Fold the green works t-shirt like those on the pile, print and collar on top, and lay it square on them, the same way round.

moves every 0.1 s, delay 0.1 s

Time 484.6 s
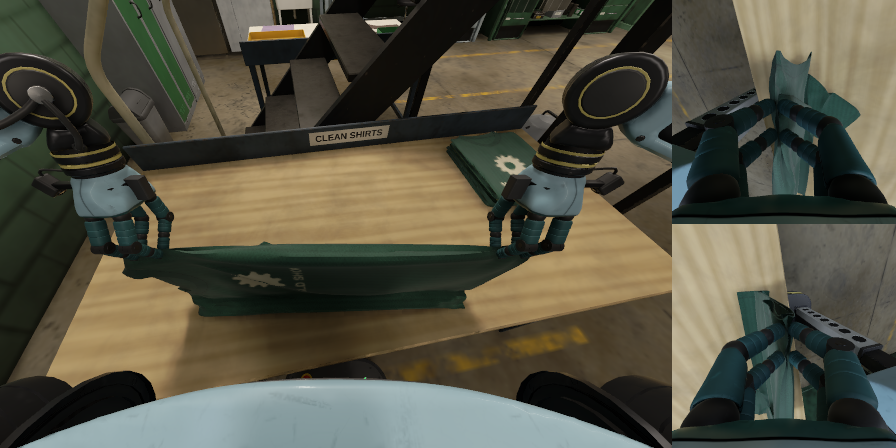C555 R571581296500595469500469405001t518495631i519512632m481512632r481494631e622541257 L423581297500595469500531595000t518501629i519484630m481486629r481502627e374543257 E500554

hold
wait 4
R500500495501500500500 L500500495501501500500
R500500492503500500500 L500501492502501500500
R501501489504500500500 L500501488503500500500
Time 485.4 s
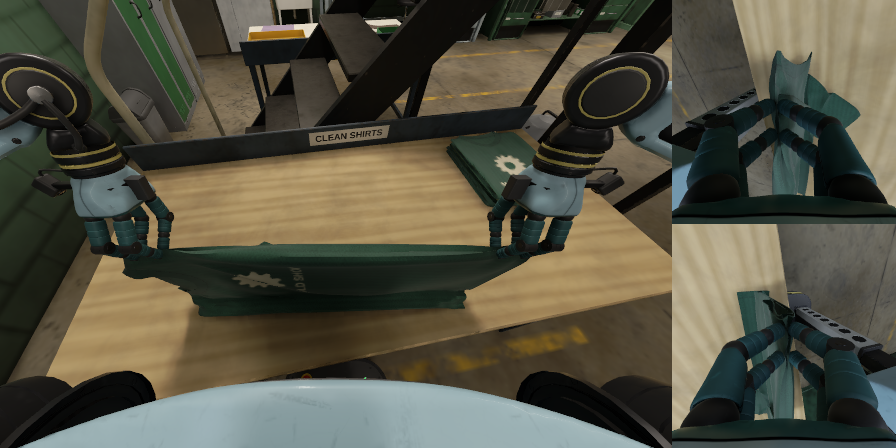C555 R571581295500595469500469405001t518495631i519512632m481512632r481494631e622542257 L423581297500595469500531595000t518501629i519484630m481486629r481502627e374544257 E500554

R501502487504500500500 L500501487504500500500
R501505490503500500500 L500504489
R500509494 L500507492502500500500
R500511501 L499510498
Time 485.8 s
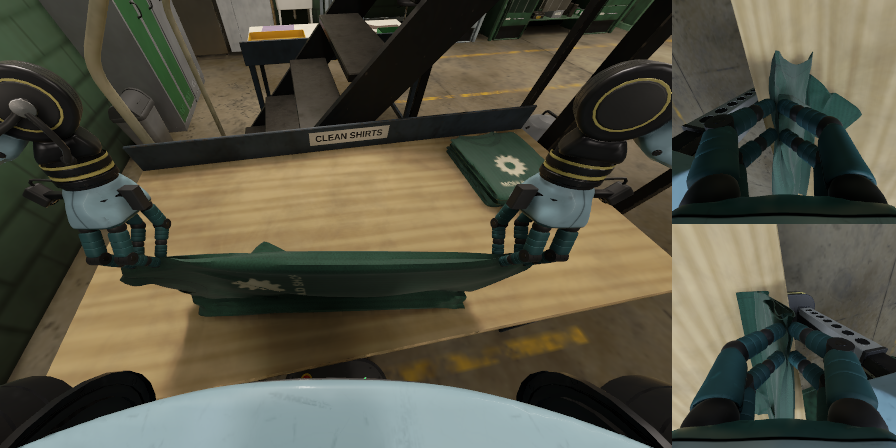C555 R571582292500596473500473404001t518494631i519512632m481512632r481494631e623543253 L423582293500596473500527596000t518501629i519484630m481486629r481502627e373545253 E500554

R500512506 L499511503
R500510511499500500500 L499511509
R500508514e496495511 L500509513499500500500
R500507516498500499500e495493514 L500508516498500500500
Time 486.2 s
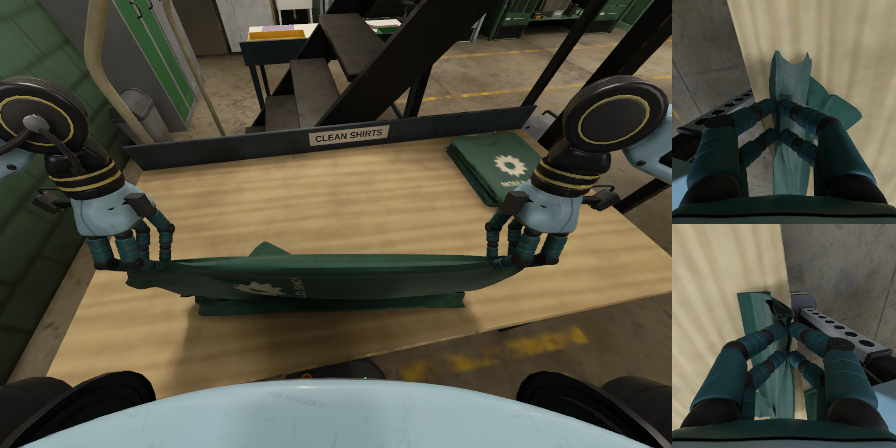C555 R571585293500596474500474404001t518494631i519512632m481512632r481494631e623544254 L423585293500596474500526596000t518501629i519484630m481486629r481502627e372546252 E500554

R500507517e494493514 L500507517e505493516
R500507517498500500500 L500507518498501500500
R500507518 L500507518
R500508517498500500500 L500508518498500500500
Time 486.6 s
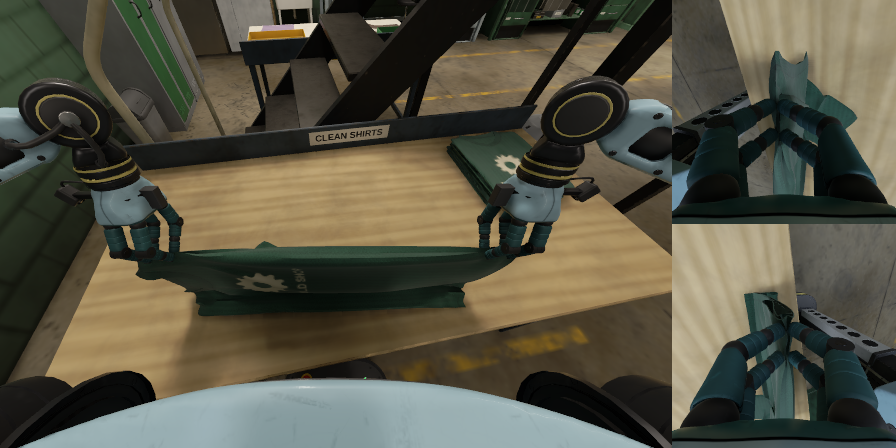C555 R571588299500596471500471404001t518495631i519512632m481512632r481494631e622541258 L423587300500596471501529596000t518501629i519484630m481486629r481502627e374544257 E500554

R500509518 L500508519
R500511517499500500500 L499510518499500500500
R500512516 L499512517499500500500
R500513515500500500500 L500513515
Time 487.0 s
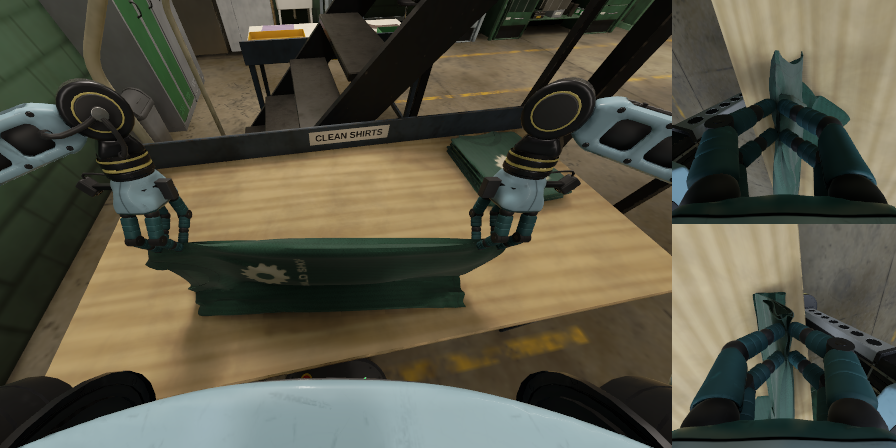C555 R571591306500595469500469405001t518495631i519512632m481512632r481494631e619540263 L423590306500595469501531595000t518501629i519484630m481486629r481502627e376543262 E500554

R500513514500500500500 L500514514
R500513514499500500500 L500513514500500500500
R500513514 L500513514
R500513514 L500513514499500500500
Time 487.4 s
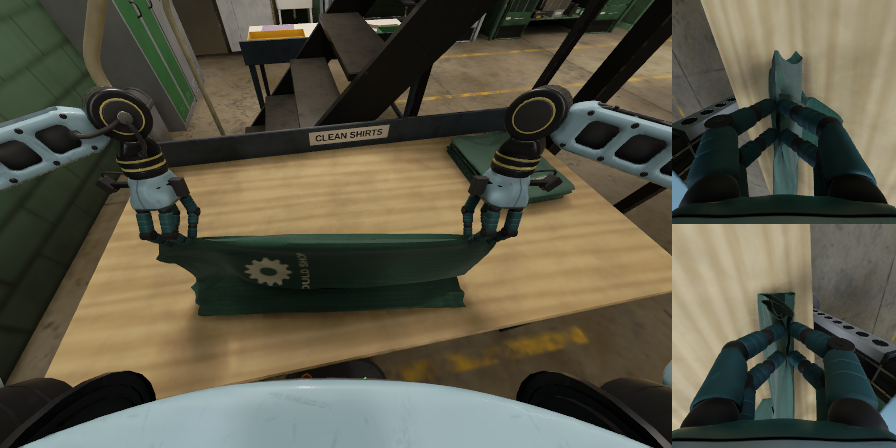C555 R571595311500595468500468405001t518495631i519512632m481512632r481494631e617541267 L423595311500595468501532595000t518501629i519484630m481486629r481502627e378543267 E500554

R500512513500500500500 L500513514
R501512512 L500512513
R501511512500500500500 L500511512
R500511511 L500511511500500500500
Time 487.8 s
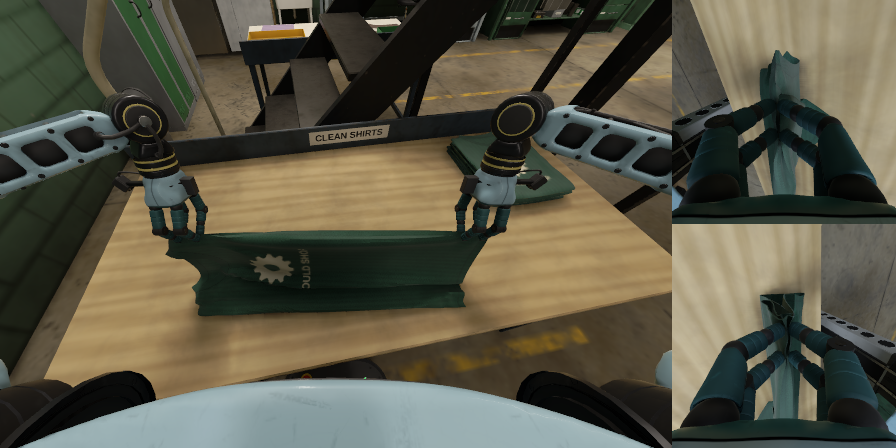C555 R571599316500594467500467406001t518495631i519512632m481512632r481494631e615542271 L423599316500594467501533594000t518500629i519484630m481486629r481502627e380543271 E500554

R500510511500500500500 L500510511
R500509510e492498511 L499510510
R500508509 L499509510
R500507508500500500500 L500508508500500501500
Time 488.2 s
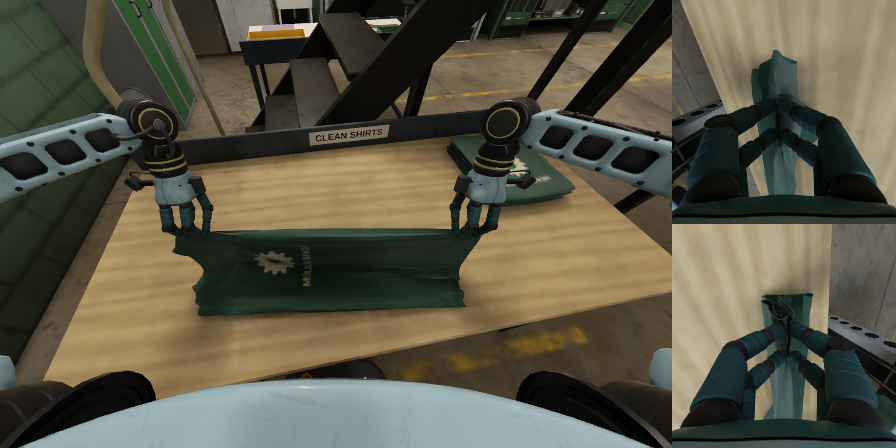C555 R571603320500594466500466406001t518495631i519512632m481512632r481494631e613542274 L423603320500594466501534594000t518500629i519484630m481486629r481502627e382544274 E500554

R500506506 L500506507
R500504504 L500504504
L500502502500500500500
hold
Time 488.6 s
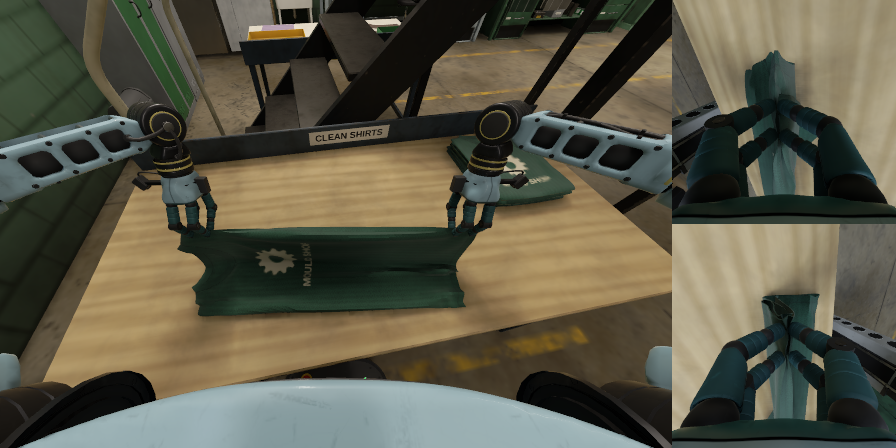C555 R571606322500594466500466406001t518495631i519512632m481512632r481494631e612542276 L423606323499594466500534594000t518500629i519484630m481486629r481502627e384544276 E500554

hold
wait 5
R500503501 L500503501
R501507503 L500507503
R501512506 L500511506
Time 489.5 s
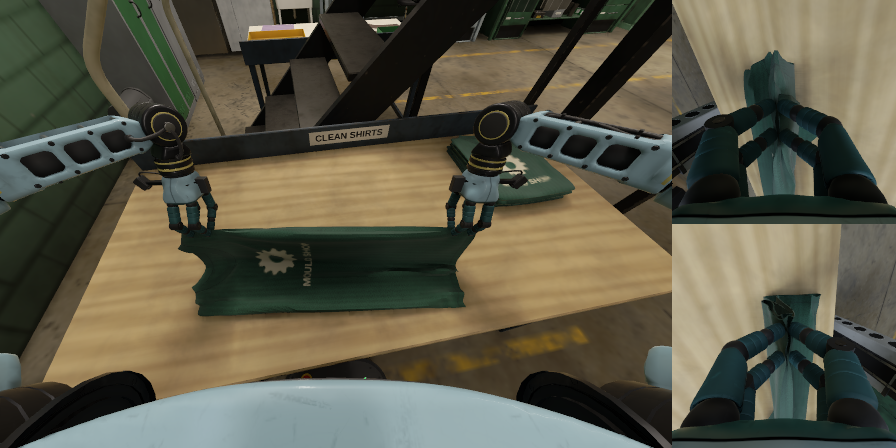C555 R571606323500594466500466406001t518495631i519512632m481512632r481494631e611542277 L423606323499594466500534594000t518500629i519484630m481486629r481502627e384544277 E500554

R500514508 L500513508
R500516509 L500515509
R500517510 L500517510
R500518511 L500518511500500499500
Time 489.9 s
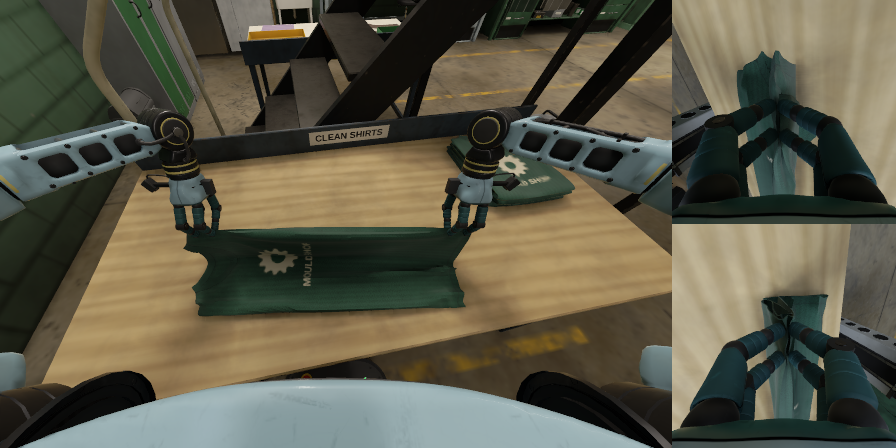C555 R571610325500594466500466406001t518495631i519512632m481512632r481494631e610544279 L423610326500594466500534594000t518500629i519484630m481486629r481502627e385546279 E500554

R500519512500500500500 L500519512
R500519513 L500519514e512505514
R500518515 L500518516e514505516
R500517518 L500516518e516504517
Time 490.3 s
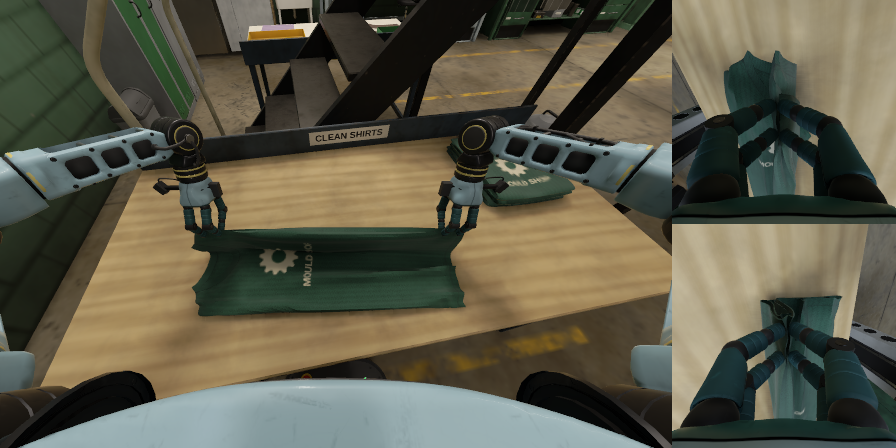C555 R571617329500594465500465406001t518495631i519512632m481512632r481494631e607546283 L423617330500594465501535594000t518500629i519484630m481486629r481502627e388548283 E500554

R500516520 L500515520
R500514522 L500514521
R500514522 L500514522
R500514521 L500514521
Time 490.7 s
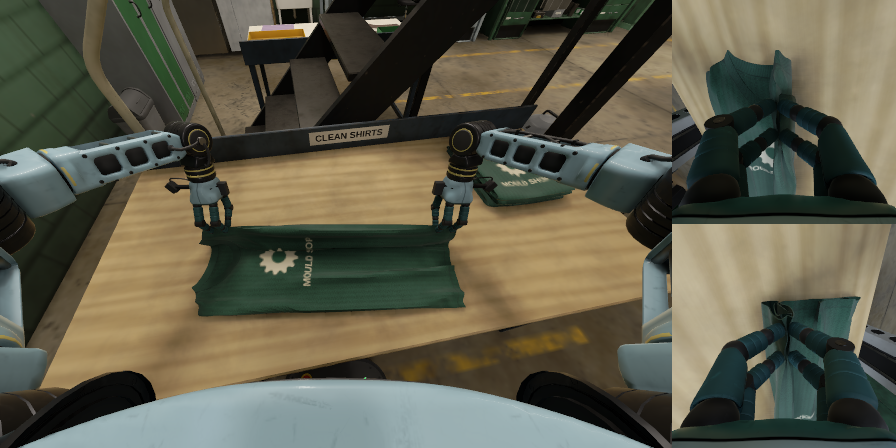C555 R571623336500594465500465406001t518495631i519512632m481512632r481494631e602549288 L423622337500594465500535594000t518500629i519484630m481486629r481502627e394549288 E500554

R500516520 L500515520
R500516519 L500516518
R500516517 L500516517
R500516516502500499500 L500516516502500501500
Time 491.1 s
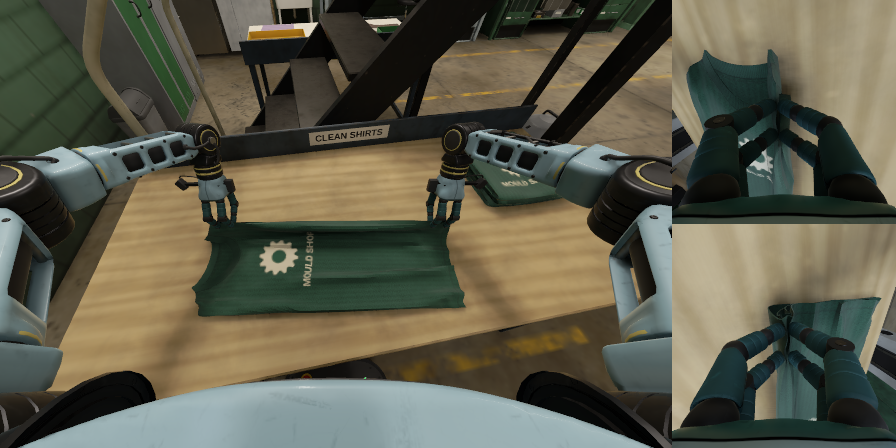C555 R571628343500594465500465406001t518495631i519512632m481512632r481494631e595553293 L423628344501594465500535594000t518500629i519484630m481486629r481502627e400553293 E500554

R500515515 L500515515
R500515513 L500514513
R500513512 L500513512
R500512511501500500500 L500511511501500500500
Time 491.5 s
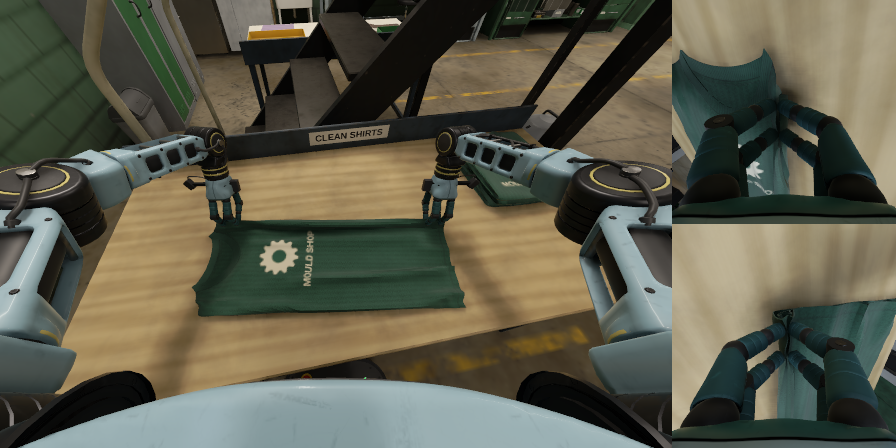C555 R571633349500594466500466406001t518495631i519512632m481512632r481494631e588557296 L423633350500594466500534594000t518500629i519484630m481486629r481502627e407557297 E500554

R500509509 L500509509
R500506505 L500506505
hold
hold
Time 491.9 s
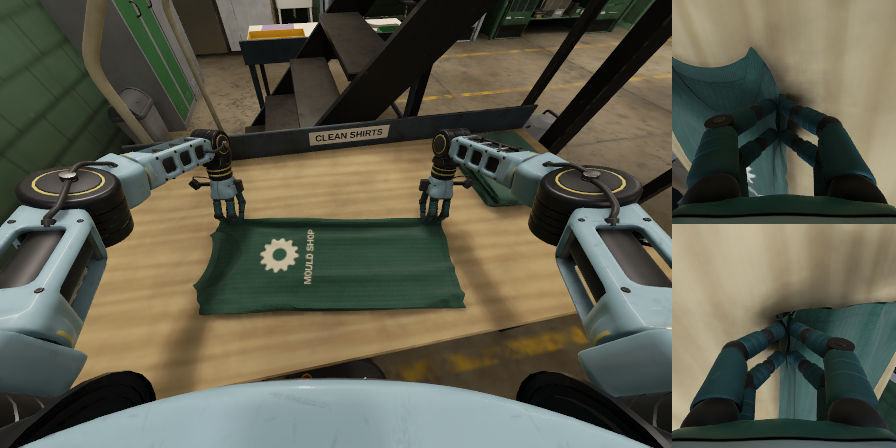C555 R571637352500594467500467406001t518495631i519512632m481512632r481494631e582561298 L423637353500594467500533594000t518500629i519484630m481486629r481502627e413560299 E500554

hold
hold
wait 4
R500499498501500500500t501523485i500463475m500464475r500534474 L500499498501500500500t500482487i500534480m500528483r500477483
Rt501507494i500481489m500481489r500515489 Lt500498496i500518492m500514494r500494495
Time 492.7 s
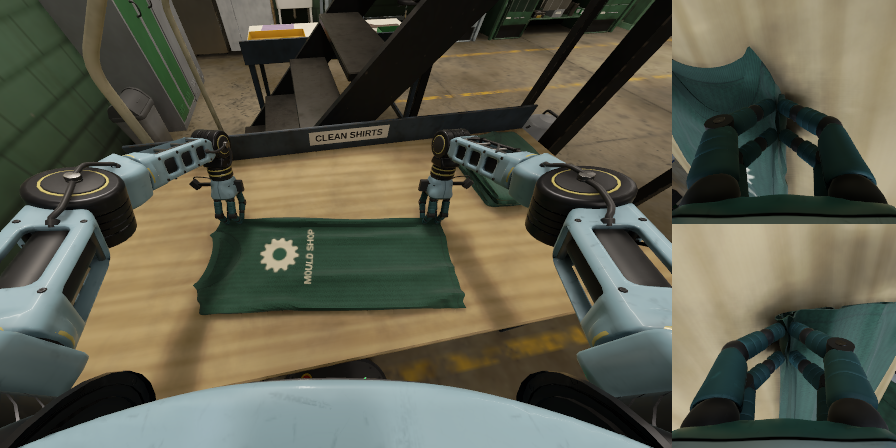C555 R571637353500594467500467406001t518495631i519512632m481512632r481494631e582561298 L423637354500594467500533594000t518500629i519484630m481486629r481502627e413560299 E500554

R500498499t500487500i500505498m500505498r500490499 Lt500518501i500498500m500495501r500516503
R499498499501500500500t500480500i500515499m500513499r500480500 L500498498501500500500t500524502i500489501m500488502r500524504
R499498499502500500500t500479501i500518500m500516500r500479500 L500498499502500500500t500525502i500484502m500485503r500525504
R499498499t500487500 Lt500513501i500488502m500489502r500515502
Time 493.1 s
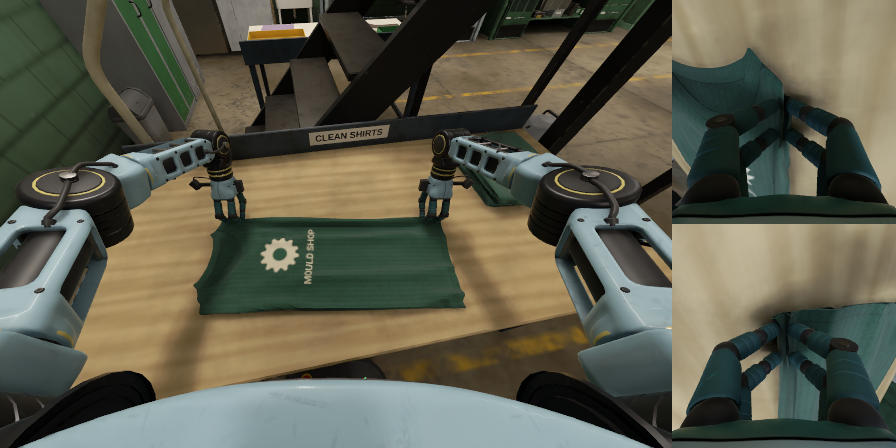C555 R571637353500595468500468405014t518484631i519515630m481516630r481487630e583560298 L423637354500595468500532595014t518514630i519484629m481484629r481513629e412560299 E500554

R500497499502500500500t500496500i500505500m500505500r500494500 L500497499502500500500t500504500i500495500m500496500r500506500
R500496499502500500500t500501500r500499500e501495500 L500496499502500500500t500499500i500499500m500499500
R500496500503500500500m500499500 L500496500502500500500r500499500
R500496500r500501500 L500496500502500500500
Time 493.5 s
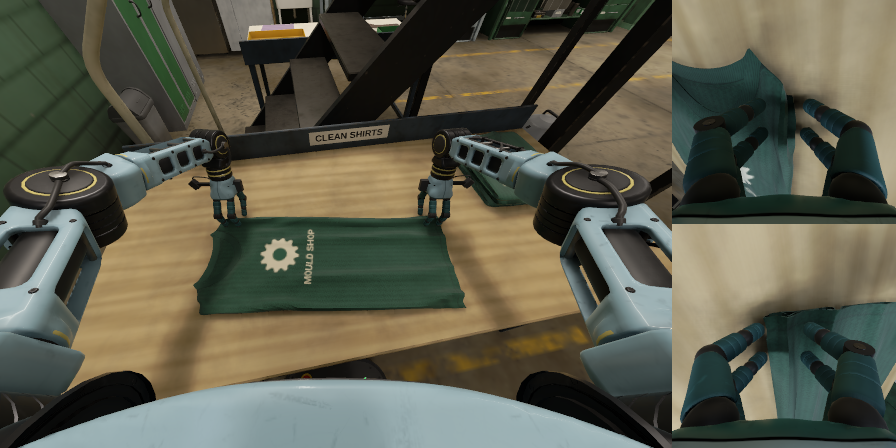C555 R571636353500595470500470405038t518473631i519527631m481527631r481473631e584559298 L423636354500595470500530595037t518527631i519473631m481474631r481527631e410559298 E500554

R500497500502500501500 L500497500502500500500
R500497499 L500497499502500500500
R500498499501500500500
hold
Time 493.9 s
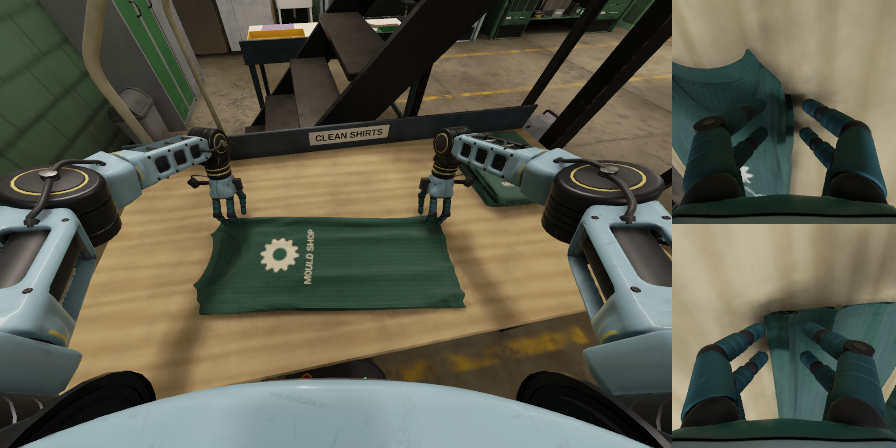C555 R571635354500596472500472404037t518474631i519527631m481527631r481473631e586558297 L423635354500596472500528596037t518526631i519473631m481473631r481526631e409558298 E500554

hold
hold
R500495500503500500500 L500495500502500500500
R501490501505500500500 L500490502505500500500
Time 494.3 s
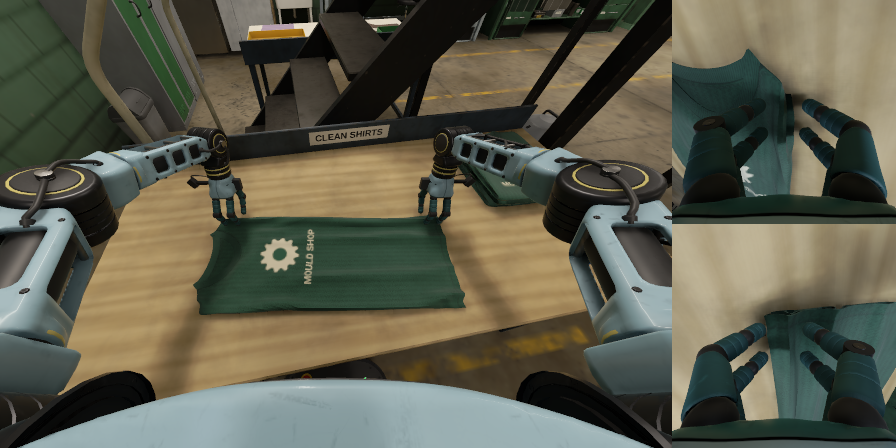C555 R571635354500596473500473404037t518474631i519527631m481526631r481473631e586558297 L423635354500596473500527596037t518526631i519473631m481473631r481526631e409558297 E500554

R501484502507500501500 L500485503507500500500
R501481502508500501500 L499481503509500500500
R501478501509501501500 L499479501509500500500
R501477498509501500500 L500477499508500500500
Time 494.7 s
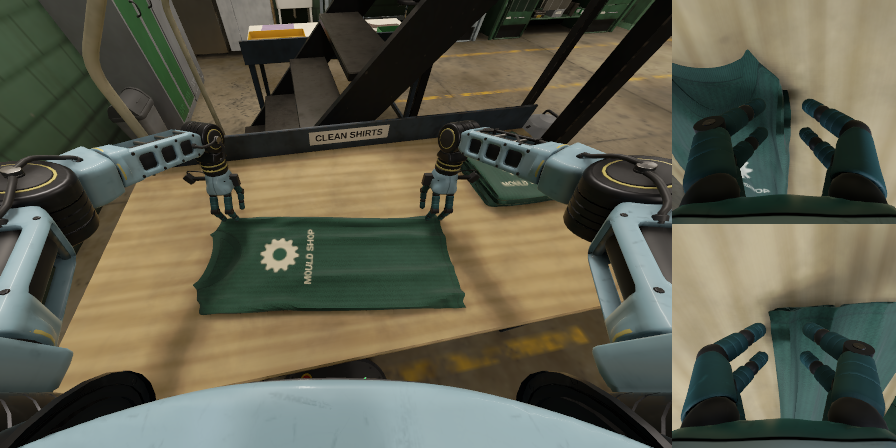C555 R571630355500598480500480402037t518474631i519527631m481526631r481473631e590554295 L423630356500598480500520598037t518526631i519473631m481473631r481526631e405555296 E500554

R501475495508500500500 L500475496508500500500
R500474494507500500500e516483489 L500475494507500500500
R500475493507500500500 L500474493507500500500
R500475493507500500500 L500475493507500500500
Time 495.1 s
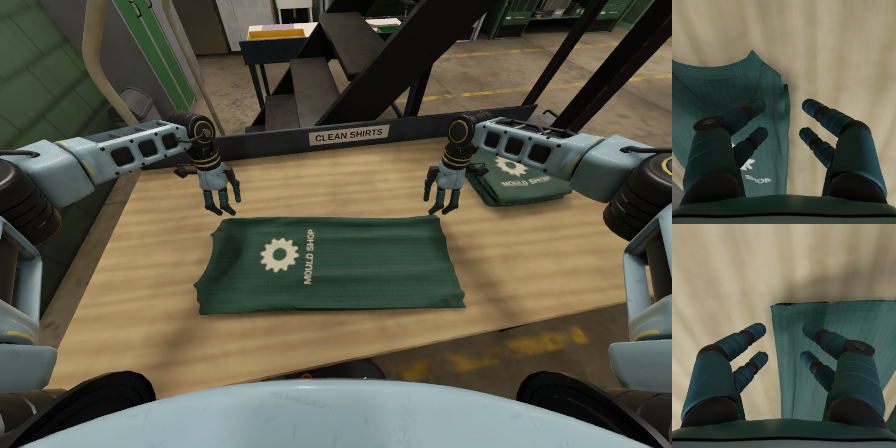C555 R572622354500599490499490401037t518474631i519527631m481526631r481473631e598549291 L422623355500599490500510599037t518526631i519473631m481473631r481526631e398550291 E500554

R500477493506500501500 L500476493506500500500
R501478494506500501500 L500478494506500500500
R500481495505500500500 L500480495505500500500
R500484495504500500500 L500484495504500500500
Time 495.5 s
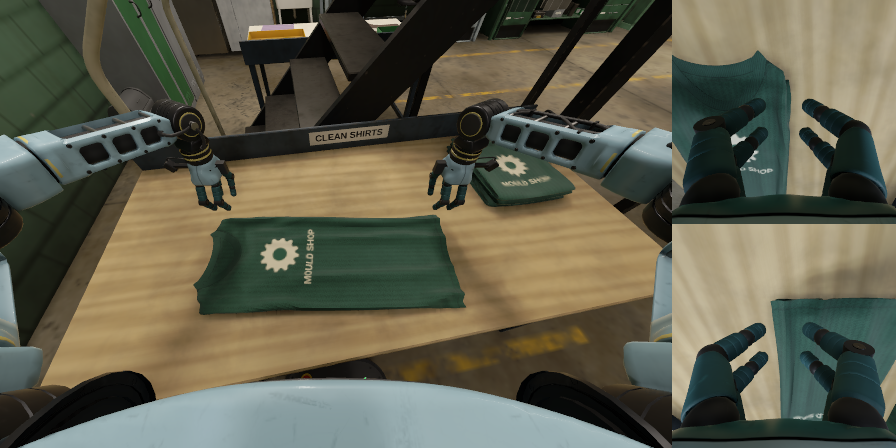C555 R572615353500600497499497400037t518474631i519527631m481526631r481473631e603545286 L423615354500600497500503600037t518526631i519473631m481473631r481526631e392546287 E500554

R500489497 L500489497
hold
hold
R500499499
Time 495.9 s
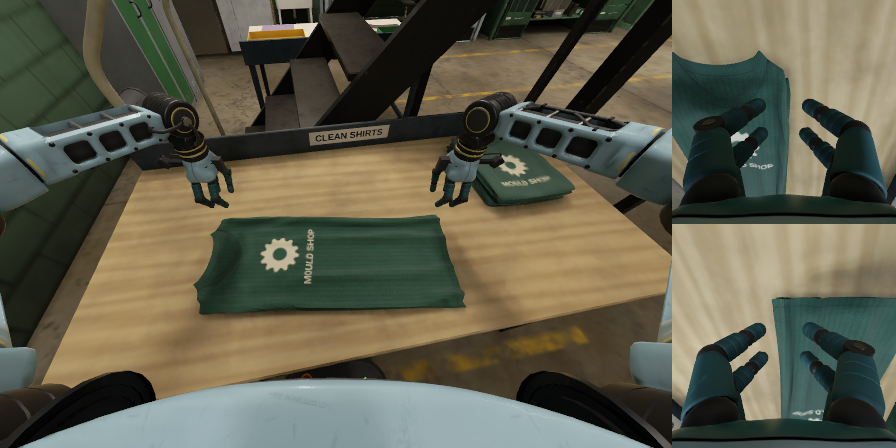C555 R572612352500600500500500400037t518474631i519527631m481526631r481473631e605543284 L422612353500600500500500600037t518526631i519473631m481473631r481526631e390545285 E500554

hold
hold
L500499498501500500500
B500499501
B500495508
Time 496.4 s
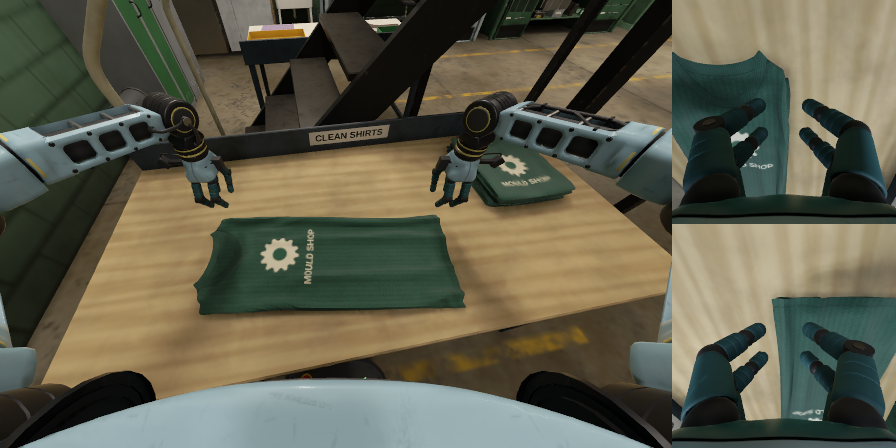C555 R572611352500600500500500400037t518474631i519527631m481526631r481473631e605543284 L423611353500600500500500600037t518526631i519473631m481473631r481526631e390545284 E500554

B500487521
B500476536
B500467549
B500460559
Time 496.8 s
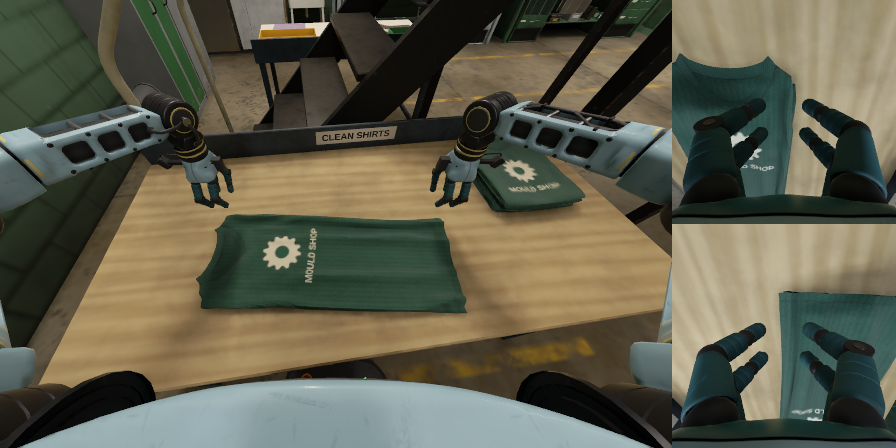C555 R572611352500600500500500400037t518474631i519527631m481526631r481473631e606543284 L423612353500600500500500600037t518526631i519473631m481473631r481526631e391545284 E500554

B501455567
B502452571
B502452573
B501454570
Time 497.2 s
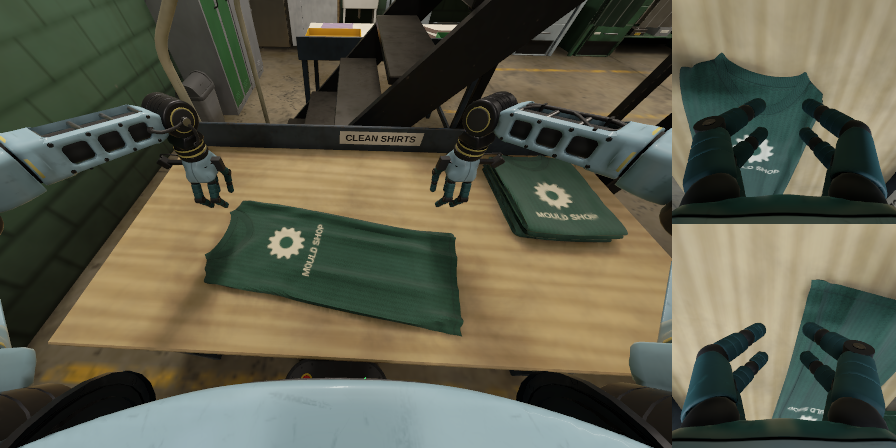C555 R572611352500600500499500400037t518474631i519527631m481526631r481473631e606543287 L423611353500600501500499600037t518526631i519473631m481473631r481526631e391545282 E500554

B501458565
B501463556
B501471544
B500480530
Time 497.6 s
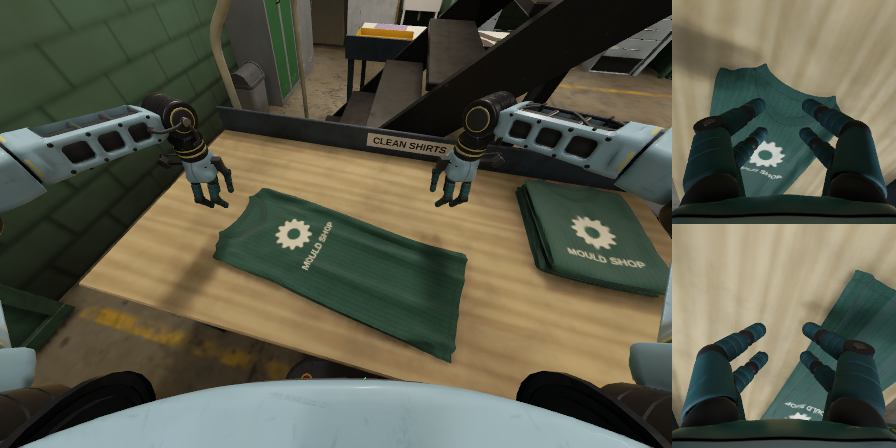C555 R571612352500600500500500400037t518474631i519527631m481526631r481473631e605543286 L422611353500600501500499600037t518526631i519473631m481473631r481526631e390545282 E500554

B500490516
hold
hold
hold
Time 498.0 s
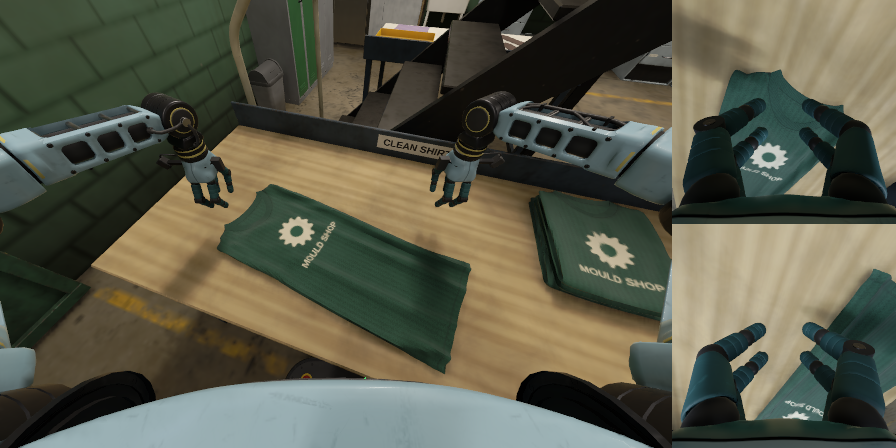C555 R571612352500600500500500400037t518474631i519527631m481526631r481473631e604543284 L422611353500600500500500600037t518526631i519473631m481473631r481526631e389545284 E500554

hold
hold
R497500498500503500500t500492500i500507500m500508500r500493500 L505500496500498500500t500507500i500493500m500493500r500508500
R493500498500507500500t500481500i500519500m500519500r500481500 L508501493500496500500t500519500i500481500m500481500r500519500
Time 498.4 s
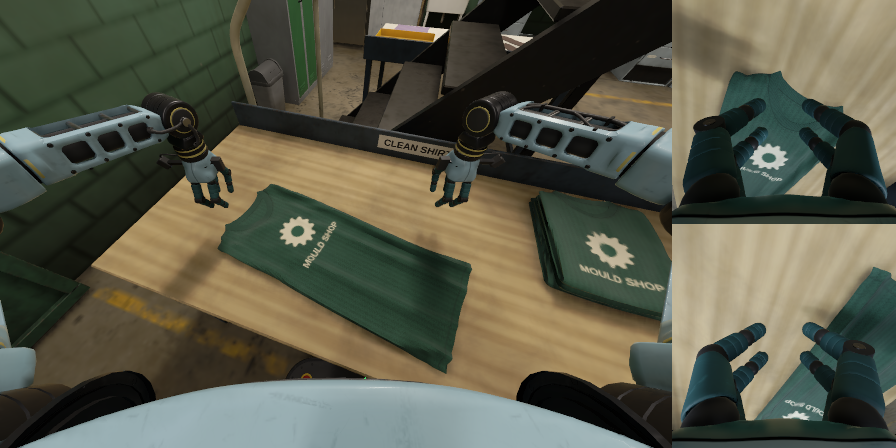C555 R572611352500600500500500400037t518474631i519527631m481526631r481473631e605543284 L422611353500600500500500600037t518526631i519473631m481473631r481526631e390545284 E500554

R489501498500511500500 L511501490500495500500
R487502497500513500500i500513500 L513501488500494500500
R486502497500514500500r500494500 L515501487500493500500i500494500
R485502497500515500500 L517502487500492500500
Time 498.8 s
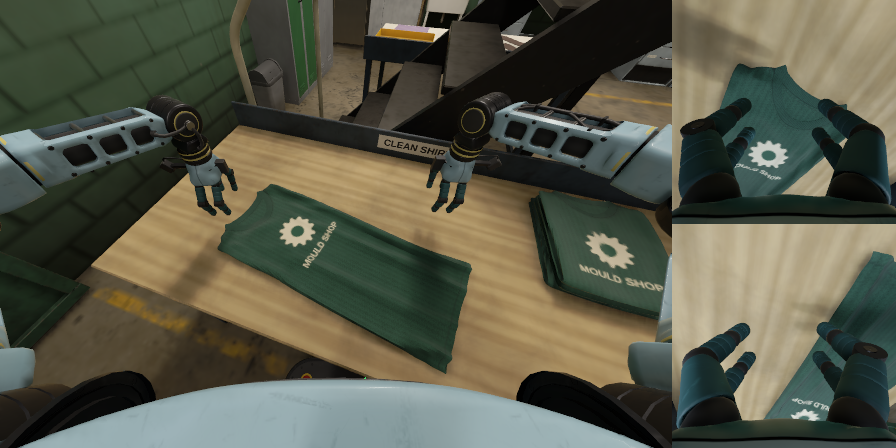C555 R569612352500600500489500401071t518456631i519543631m481543631r481457631e604543285 L426612351500600500495500600071t518544631i519457631m481457631r481543631e390545284 E500554

R484502497500516500500 L518502486500492500500
R482502496500517500500 L519503485500491499500r500501500
R481503496500518500500 L520503484500491499500
R481503496500519500500 L521503483500490500500
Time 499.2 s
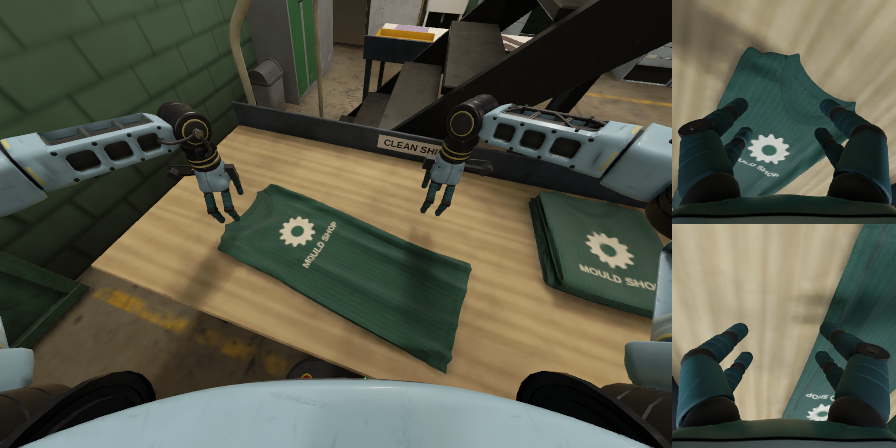C555 R564613351500600500474500403074t518455631i519545631m481545631r481455631e602543287 L431613347499600501487499599074t518545631i519455631m481455631r481545631e389544283 E500554

R480503496500520500500e490499508 L521502482500490500500
R479503497500520500500e489498508 L522502482500490500500
R479503497500521500500e489496507 L523503481499489499500
R478503496500522500500 L524503481499489499500
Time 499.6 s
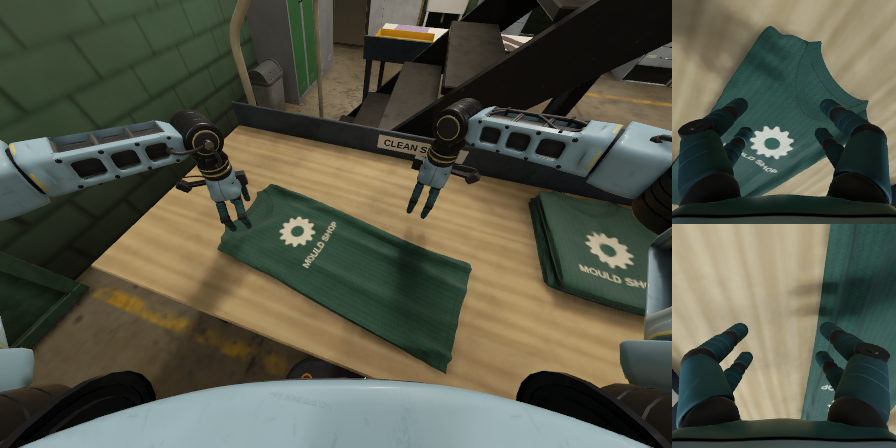C555 R557614350500600500451500413074t518455631i519545631m481545631r481454631e600543289 L438614341499600501475499597074t518545631i519455631m481455631r481545631e389545283 E500554

R477503496500522501500 L525503481500489499500
R477503496500523501500 L525503481500489500500
R477503496501523500500 L526503480500488500500
R477503496501523500500 L526503480500488500500
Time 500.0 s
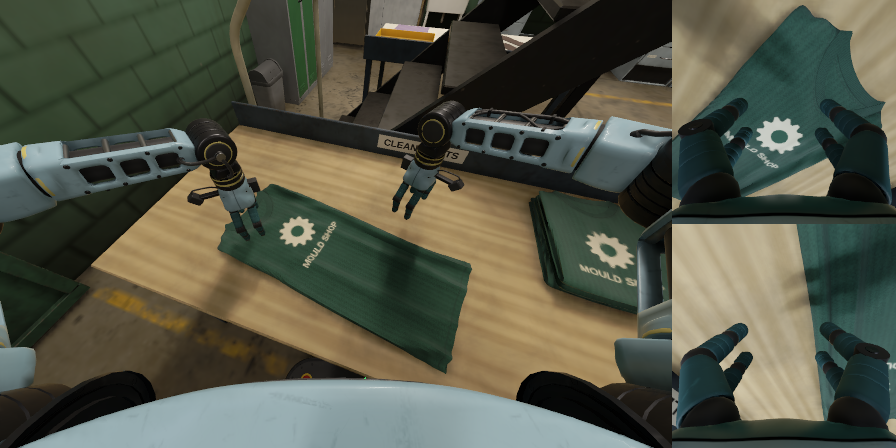C555 R549615350500600500430500428074t518455631i519545631m481545631r481454631e596542291 L446615335500600501462499593074t518545631i519455631m481455631r481545631e390544284 E500554

R477503496500523500500 L526503480500488499500e510497509
R476503496500523500500 L526504480500488499500
R476503496500524500500 L525504479499488500500
R476504496500524500500 L525504479499489500500
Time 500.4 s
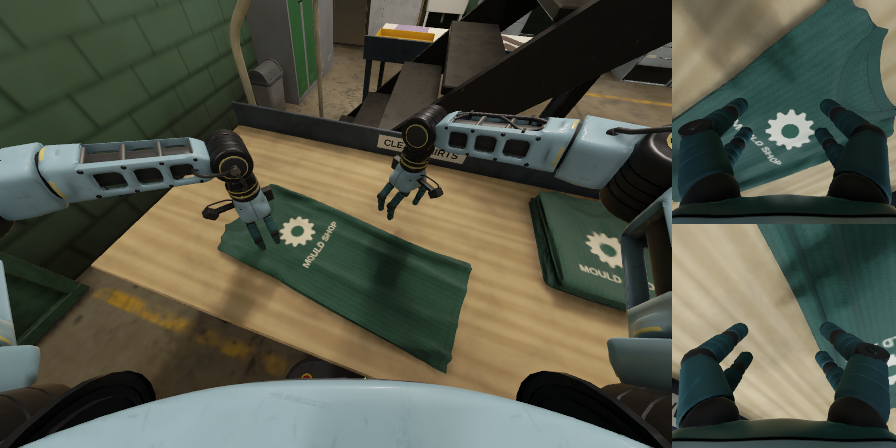C555 R541617349500600500414500449074t518455631i519545631m481545631r481454631e592543294 L455616329500600501450499586074t518545631i519455631m481455631r481545631e393544287 E500554

R477504496500523501500e484499508 L525503480500489500500
R477503496500523501500 L526503480500489499500
R477503496500523501500 L525503480500488499500
R478503496500522500500 L525503480500488499500
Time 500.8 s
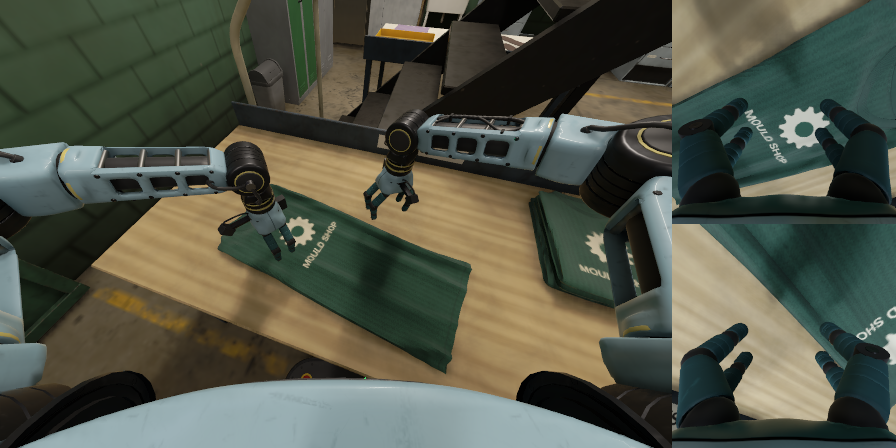C555 R534618348500600500403500474074t518455631i519545631m481545631r481454631e587543297 L463618322499600501439499579074t518545631i519455631m481455631r481545631e396544290 E500554

R478503496500522500500 L524503481500489500500
R479503496500521500500 L524503482500489500500
R479503496500521500500 L523503482500490500500
R480503496500520500500 L522503483500490499500
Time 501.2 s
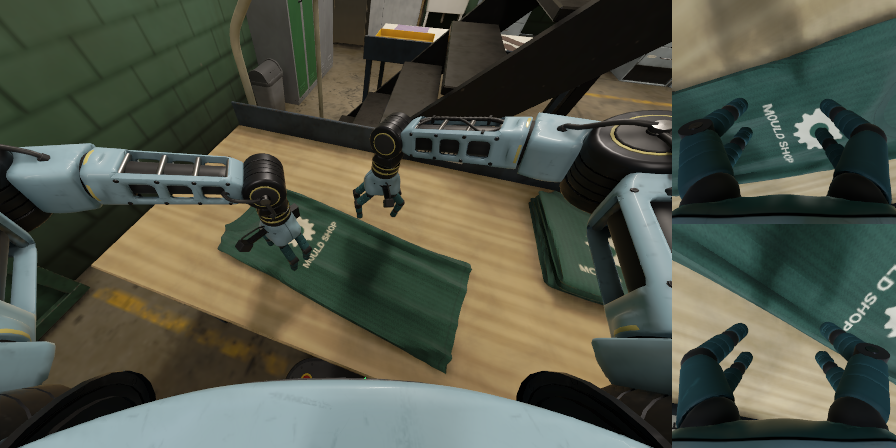C555 R526619347500600500400500500074t518455631i519545631m481545631r481454631e582543299 L471619316499600501429499570074t518545631i519455631m481455631r481545631e401544293 E500554

R481503496501519500500 L521503483500490499500
R482502496501518500500 L520503484499491499500
R483502497501517500500e485499504 L519502484499491500500
R483502497500517501500e485500504 L518502485500492500500
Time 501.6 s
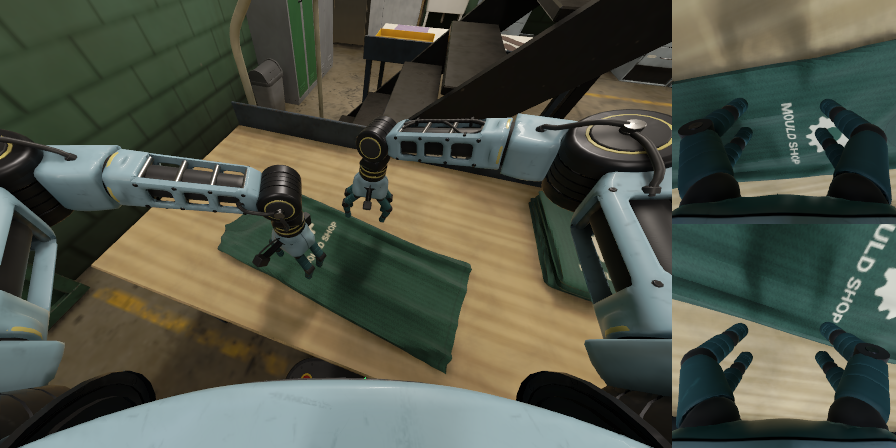C555 R520620346500600500403500522074t518455631i519545631m481545631r481454631e577544301 L478620310500600500421500561074t518545631i519455631m481455631r481545631e406545296 E500554

R484502497500516501500e485500504 L517502486500492500500
R485502497500514501500 L516502487500493500500
R487501497500513500500 L514502488500494500500
R489501497500511500500 L513502490500495500500
